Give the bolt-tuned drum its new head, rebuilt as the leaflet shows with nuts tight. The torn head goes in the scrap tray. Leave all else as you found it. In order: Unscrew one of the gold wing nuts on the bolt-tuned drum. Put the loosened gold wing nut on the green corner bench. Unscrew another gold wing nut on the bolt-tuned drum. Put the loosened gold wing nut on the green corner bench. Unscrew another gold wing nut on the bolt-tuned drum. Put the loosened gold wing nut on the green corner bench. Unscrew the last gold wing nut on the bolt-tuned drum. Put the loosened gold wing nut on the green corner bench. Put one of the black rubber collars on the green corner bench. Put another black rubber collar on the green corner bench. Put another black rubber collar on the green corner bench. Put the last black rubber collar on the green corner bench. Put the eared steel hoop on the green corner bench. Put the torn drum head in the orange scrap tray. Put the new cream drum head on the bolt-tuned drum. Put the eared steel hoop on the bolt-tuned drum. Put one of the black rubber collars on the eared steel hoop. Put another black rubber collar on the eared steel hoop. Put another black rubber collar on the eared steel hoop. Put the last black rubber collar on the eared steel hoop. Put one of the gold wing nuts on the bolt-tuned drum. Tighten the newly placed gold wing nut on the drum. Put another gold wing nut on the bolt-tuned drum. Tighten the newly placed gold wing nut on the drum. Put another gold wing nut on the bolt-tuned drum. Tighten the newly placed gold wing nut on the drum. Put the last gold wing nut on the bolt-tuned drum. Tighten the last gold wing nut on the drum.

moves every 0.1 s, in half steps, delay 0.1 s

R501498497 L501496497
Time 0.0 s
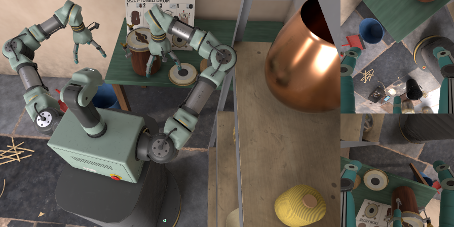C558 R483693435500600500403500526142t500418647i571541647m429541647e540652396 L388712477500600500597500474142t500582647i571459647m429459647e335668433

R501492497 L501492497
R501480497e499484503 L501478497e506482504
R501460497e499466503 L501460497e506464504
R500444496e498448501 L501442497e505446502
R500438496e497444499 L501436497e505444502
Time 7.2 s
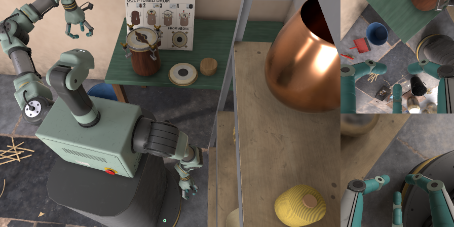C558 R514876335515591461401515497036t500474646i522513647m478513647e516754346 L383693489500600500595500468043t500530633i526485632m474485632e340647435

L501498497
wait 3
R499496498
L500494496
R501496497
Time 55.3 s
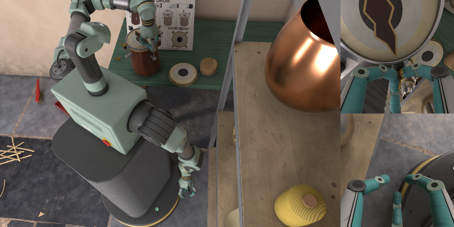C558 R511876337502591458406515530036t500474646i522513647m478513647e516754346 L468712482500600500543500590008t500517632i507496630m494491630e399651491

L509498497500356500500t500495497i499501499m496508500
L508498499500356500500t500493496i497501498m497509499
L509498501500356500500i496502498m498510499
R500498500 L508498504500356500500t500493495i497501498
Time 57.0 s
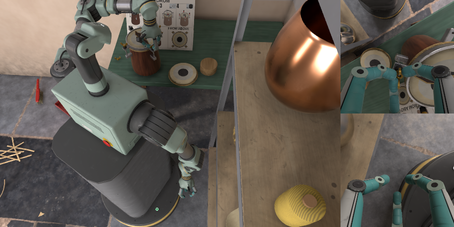C558 R511876337501591458406515530036t500474646i522513647m478513647e516754346 L470711482500600500401500511012t500519632i509494630m494488630e401661492

L494498502500600500500t500507500i509495500m488497501
L496498500500634500500t500512500i518491501m480492502
L496498500500644500500t500508500i519490501m479493501
L497498499500646500500i510494502m487498501
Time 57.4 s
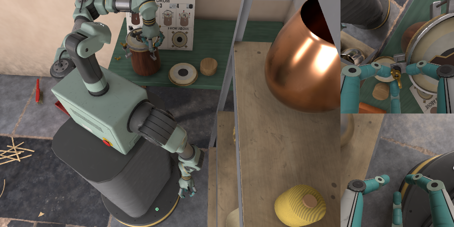C558 R511876337501591458406515530036t500474646i522513647m478513647e516754346 L469712483500600500430500571041t500530633i524486631m477483632e400657492

L499498498500644500500i502499501m496502501
L499498498500644500500m501503501
L499496498500644500500
L499498496500646500500
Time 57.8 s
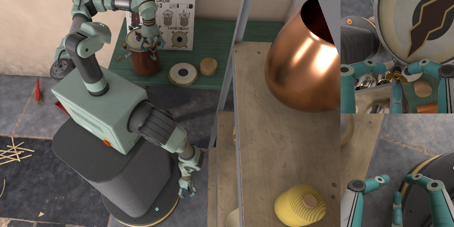C558 R511876337501591458406515530036t500474646i522513647m478513647e516754346 L469712483500600500509500600045t500530632i526485632m473485633e400652491

L499496496500646500500
L499498496500646500500
L499496498500644500500
L499498498500644500500
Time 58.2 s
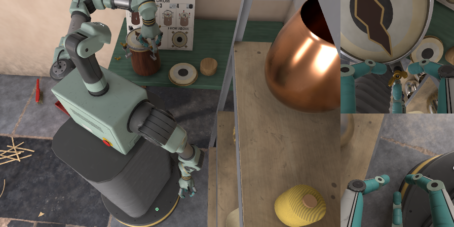C558 R511876337501591458406515530036t500474646i522513647m478513647e516754346 L469712482500600500582500557044t500530632i526485632m474485633e400648490

L500496500500644500500
L497498499500644500500
L497498499500646500500
L497498499500646500500
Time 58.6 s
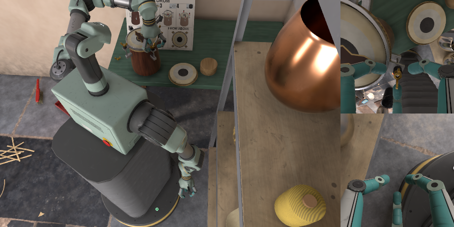C558 R511876337501591458406515530036t500474646i522513647m478513647e516754346 L470712483500600500596500473044t500530632i526485632m474485633e400645489

L499498498500646500500
L499496498500644500500
L499496498500644500500
L499496498500644500500
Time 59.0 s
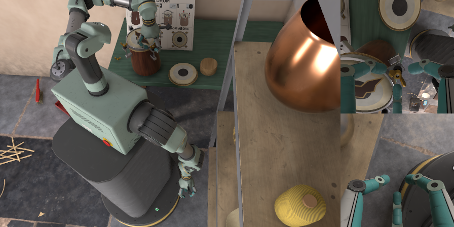C558 R511876337501591458406515530036t500474646i522513647m478513647e516754346 L470712483500600500541500409044t500530632i526485632m474485633e400642489

L499498498500644500500
L497498499500644500500
L497498499500646500500
L497498499500646500500
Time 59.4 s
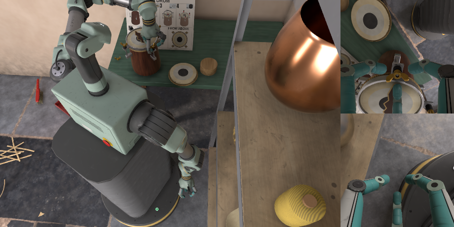C558 R511876337501591458406515530036t500474646i522513647m478513647e516754346 L469712483500600500457500410044t500530632i526485632m474485633e400639488

L499496498500638500500
L499498498500596500500
hold
L499498498500514500500
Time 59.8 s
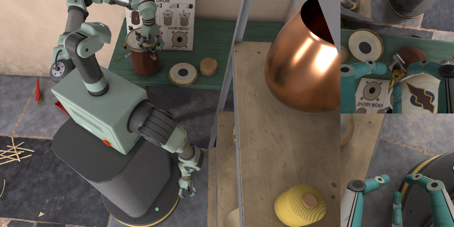C558 R511876337501591458406515530036t500474646i522513647m478513647e516754346 L469712483500600500411500454044t500530632i526485632m474485633e400638487

hold
hold
L499496498500498500500t500498500i497502500m504502500
Lt500490500i490505500m510506500
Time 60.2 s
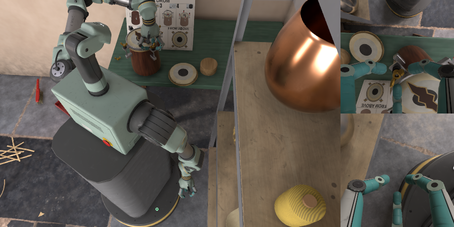C558 R511876337501591458406515530036t500474646i522513647m478513647e516754346 L470712483500600500411500455043t500530633i526486632m474485633e401638487

L499496498500496500500t500487500i490505500m511506500
L499498498500488500500t500489500i490506500m511506500
L499498498500448500500t500491500i496502500m505503500
L499498496500404500500t500499500i496502500m504503500
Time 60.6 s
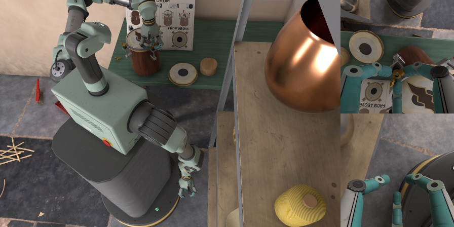C558 R511876337501591458406515530036t500474646i522513647m478513647e516754346 L469712483500600500416500446018t500517633i515491632m486492633e401638487

L499498496500368500500t500498499i497502500
L499498496500356500500t500500499i499501500m501501499
L499498496500352500500t500496497i495503496m506503496
L499496496500354500500t500492495i490506492m511506492
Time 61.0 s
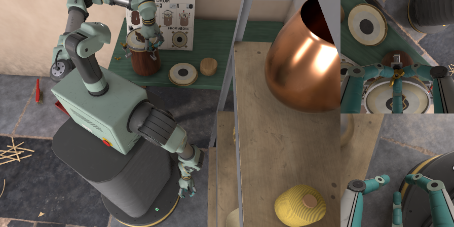C558 R511876337501591458406515530036t500474646i522513647m478513647e516754346 L469712482500600500481500402014t500517633i513492632m488494632e400640488

L499496496500352500500t500489493i487508490m513507490
L500496496500354500500t500491494
L500496496502352499500
L500496496502354499500i488507492m510505492
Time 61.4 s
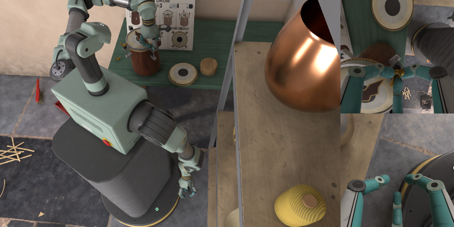C558 R511876337501591458406515530036t500474646i522513647m478513647e516754346 L469712482500600500564500423010t500514632i513493631m490495631e400643489

L500496496500352500500t500493495i489506492m510505493
L500496496500354500500i490506493m509504493
L501496497500352500500t500494495i490505493m509504494
L501496497500354500500m508503494
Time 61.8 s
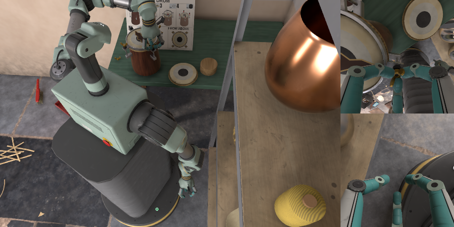C558 R511876337501591458406515530036t500474646i522513647m478513647e516754346 L470712482500600501600500501010t500514632i513493631m490495631e400646490

L501496497500352500500t500494496i491505494
L501494497500354500500
L500494500500354500500m507503495
L500496500500354500500
